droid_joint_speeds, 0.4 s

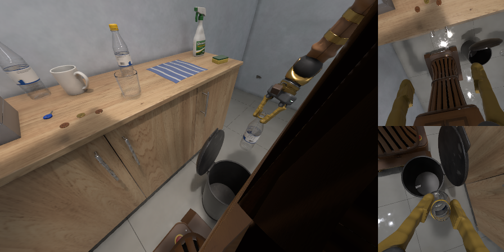R joints 144 79 -38 88 4 -31 -143, 206 -556 677, 20 38 -90, 87 -49 -1, 26. L joints 117 3 80 83 117 86 -103, 426 -59 1041, 0 0 -100, 0 -100 0, 100. Torso joints 357. Camera 145 -60 1004, 49 -53 -69, -72 -69 1

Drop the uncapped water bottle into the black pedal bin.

[-0.15, 0.69, 0.57, 0.05, -1.77, 0.16, 1.08, 1.00, 0.00, 0.00, 0.00, 0.00, 0.00, 0.00, 0.00, 0.00, 0.000]
